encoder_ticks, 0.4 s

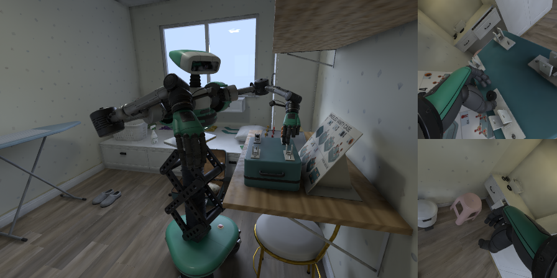R joints 134 98 -107 115 -114 87 -131, 423 -490 1116, 1 1 -100, 82 -57 0, 42, tips 15 18 125, 21 75 125, 4 76 125, -12 76 122, -28 78 109. L joints 110 47 -109 94 124 -52 -42, 509 99 1014, -1 -1 -100, -23 97 -1, 43, tips 15 -17 125, 24 -75 126, 6 -75 125, -10 -40 66, -21 -39 59. Torso joints 283. Base. Camera 753 -881 1336, -56 77 -30, 81 58 -4
3569,3165,831,3359,750,3042,555,42,15,18,125,21,75,125,4,76,125,-12,76,122,-28,78,109,3297,2582,811,3119,3464,1461,1569,43,15,-17,125,24,-75,126,6,-75,125,-10,-40,66,-21,-39,59,283,0,0,2048

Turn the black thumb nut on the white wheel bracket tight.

3569,3166,832,3358,751,3042,553,42,15,19,124,21,75,125,4,76,125,-12,76,122,-28,78,109,3297,2524,803,3060,3488,1466,1558,32,15,-19,124,24,-75,126,6,-75,125,-10,-41,66,-21,-39,59,282,0,0,2048
